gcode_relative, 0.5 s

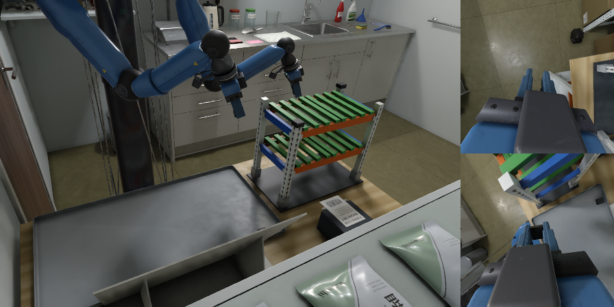R 465 236 294, -2 39 -92, 95 -28 -14, 25. L 192 691 173, 10 38 -92, 95 -31 -3, 22. Base. Camera 1234 -213 730, -73 40 -56, 46 89 5

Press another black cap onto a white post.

T1 G91 G1 X0.1 Y58.6 Z30.2 A-5.9 B-3.5 C11.6 S0.0
